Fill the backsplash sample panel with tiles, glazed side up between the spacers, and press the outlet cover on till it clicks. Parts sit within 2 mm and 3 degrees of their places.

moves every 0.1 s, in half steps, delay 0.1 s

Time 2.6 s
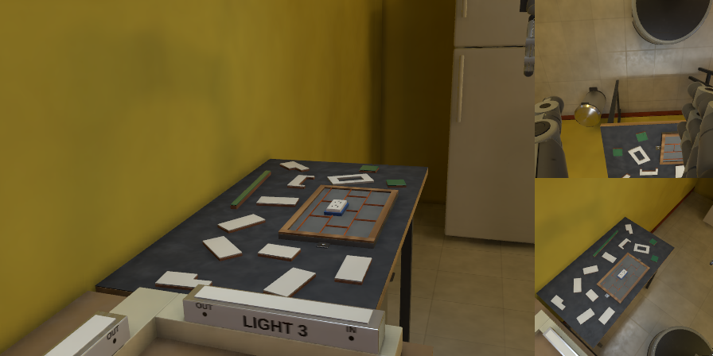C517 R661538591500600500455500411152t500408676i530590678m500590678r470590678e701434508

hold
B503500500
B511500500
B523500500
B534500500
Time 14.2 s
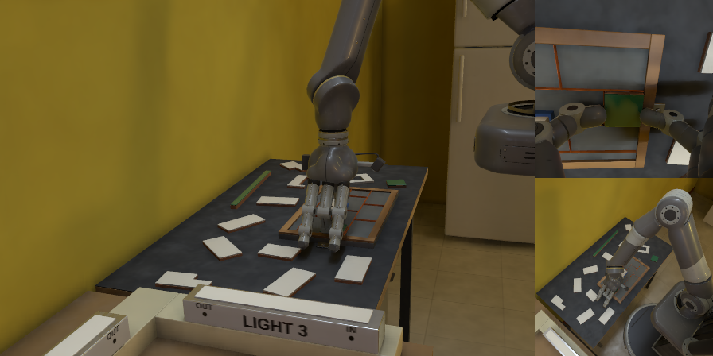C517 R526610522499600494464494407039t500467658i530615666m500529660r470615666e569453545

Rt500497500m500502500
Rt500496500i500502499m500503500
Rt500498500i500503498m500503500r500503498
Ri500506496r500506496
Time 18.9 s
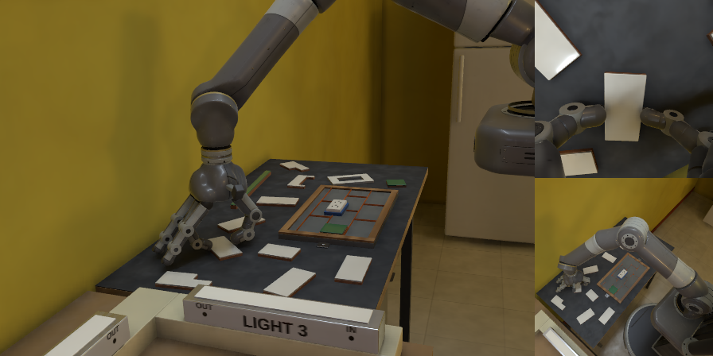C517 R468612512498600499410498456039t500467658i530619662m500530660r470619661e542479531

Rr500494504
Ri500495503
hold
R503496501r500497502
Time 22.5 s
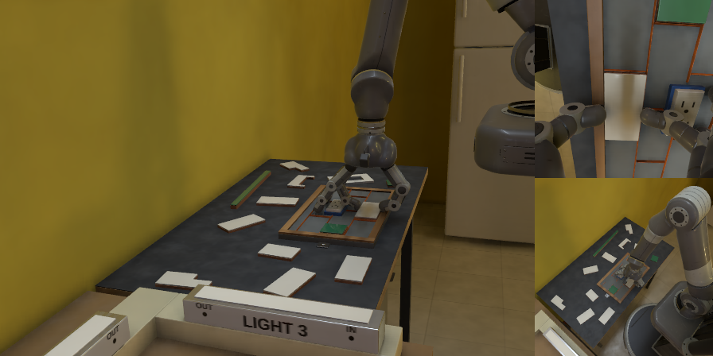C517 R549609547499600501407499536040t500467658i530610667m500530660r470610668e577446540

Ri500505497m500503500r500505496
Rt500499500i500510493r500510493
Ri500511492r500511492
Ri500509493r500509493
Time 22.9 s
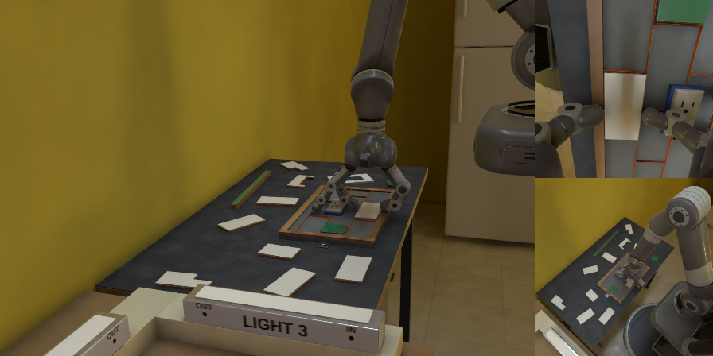C517 R549609547499600501407499536045t500465658i530615665m500533660r470614665e577446540

hold
Ri500503497r500503497
Rr500502498
hold
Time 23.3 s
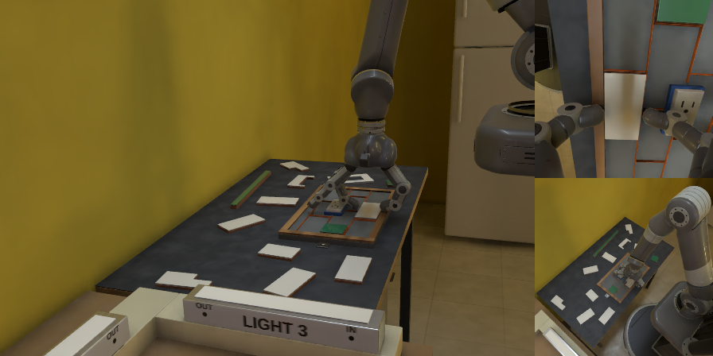C517 R549609547499600501407499536045t500465658i530623658m500533660r470623658e577446540

hold
R500492500
R501482502
R499468510500506500500
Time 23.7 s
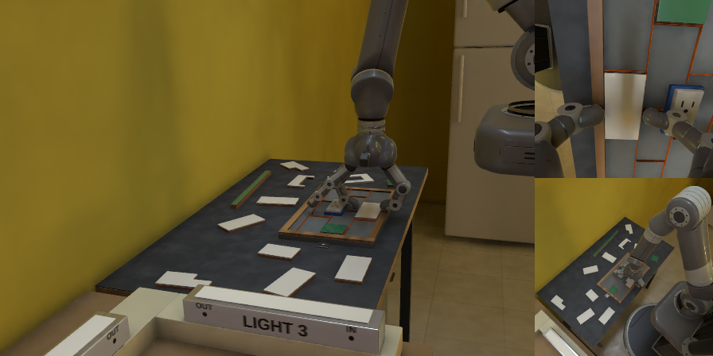C517 R549609547499600501407499536045t500465658i530624657m500533660r470624657e578445539

R492460523500514500500
R484468545498526501500
R477482570498540501500
R468492595500556500500
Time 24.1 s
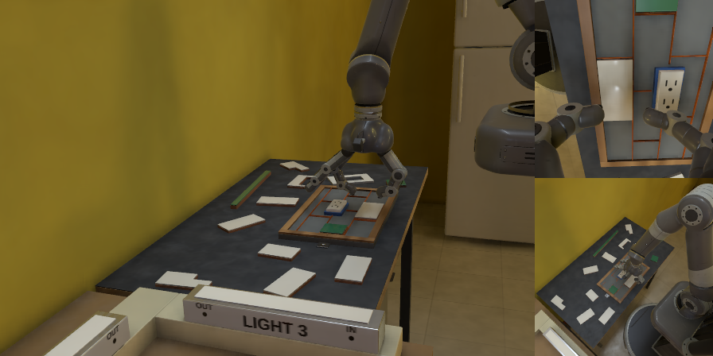C517 R547602552499600501411498546045t500465658i530624657m500533660r470624657e585442540

R462498610500566500500e485522543
R460500615500570500500e482528546
R462500619500570500500
R460500618500570500500
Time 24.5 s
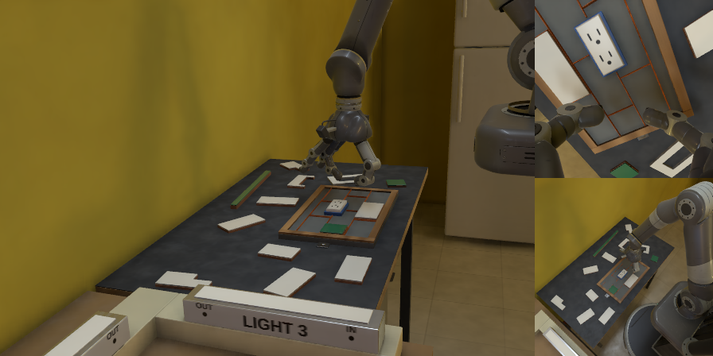C517 R540601575500600501442499582045t500465658i530624657m500533660r470624657e583446549

R459498616503570501500
R460500615503568501500
R460500615503568501500
R461500617503568501500
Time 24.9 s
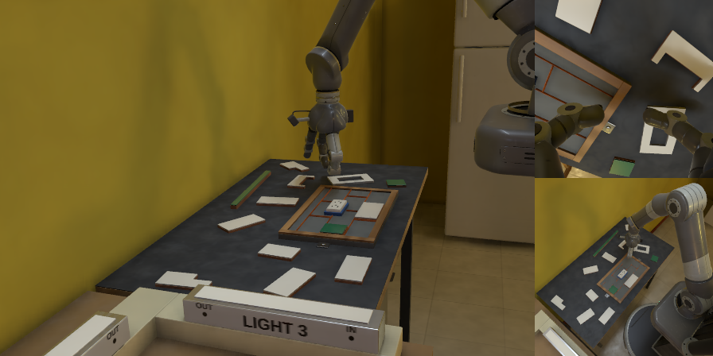C517 R531600601501600501493499600046t500465658i530624657m500533660r470624657e576455557

R459500616501568502500
R459500616501568502500
R461500617503568501500
R463506611503566501500
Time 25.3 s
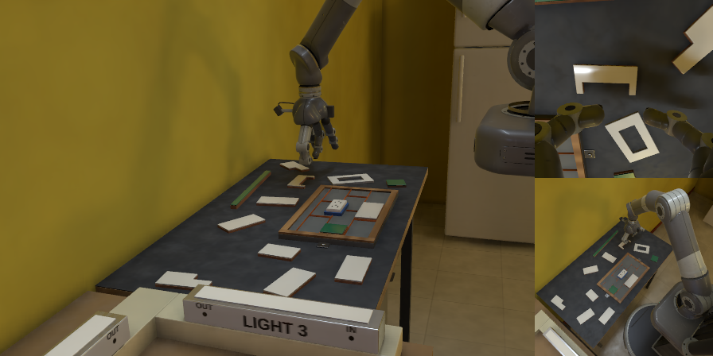C517 R522600627501600500545500590046t500465658i530624657m500533660r470624657e567468566

R463510607503564501500
R468516595503556501500
R473518579503544501500
R481516554504530503500
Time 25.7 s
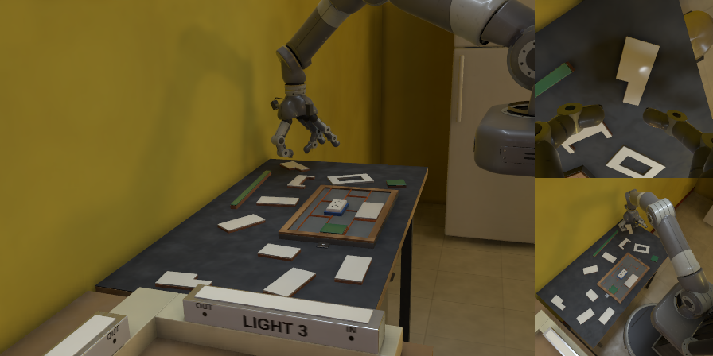C517 R514602650502600500581499558046t500465658i530624657m500533660r470624657e560488575

R490512531504518503500
R496506514501508502500
R498502505
hold
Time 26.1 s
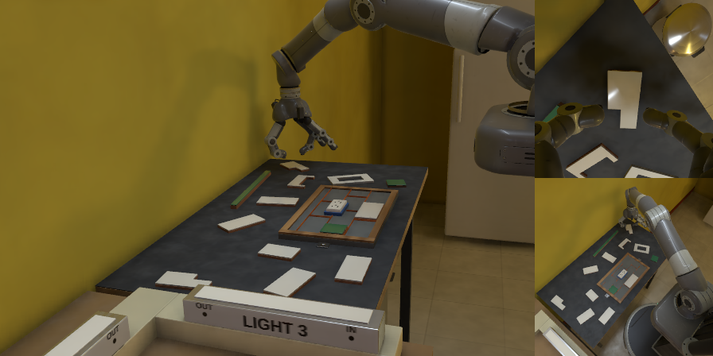C517 R511605658502600500590499544046t500465658i530624657m500533660r470624657e559499580

hold
R499518498503500501500
R499536498
R499534498
